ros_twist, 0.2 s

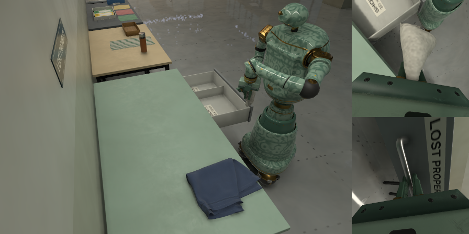R 261 -280 706, 93 -1 -37, 37 0 93, 12. L 463 177 1000, -7 -7 -99, -72 69 0, 13. Base. Camera 1194 1154 1791, -22 -75 -63, -95 31 -3

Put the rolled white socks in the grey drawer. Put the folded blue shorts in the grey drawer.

right_twist: {linear: {x: -0.026, y: -0.001, z: 0.000}, angular: {x: -0.02, y: 0.00, z: 0.02}}
right_gripper: {position: 0.000}
left_twist: {linear: {x: 0.000, y: 0.000, z: 0.000}, angular: {x: 0.00, y: 0.00, z: 0.00}}
left_gripper: {position: 0.009}
cmd_vel: {linear: {x: 0.000, y: 0.000}, angular: {z: 0.00}}
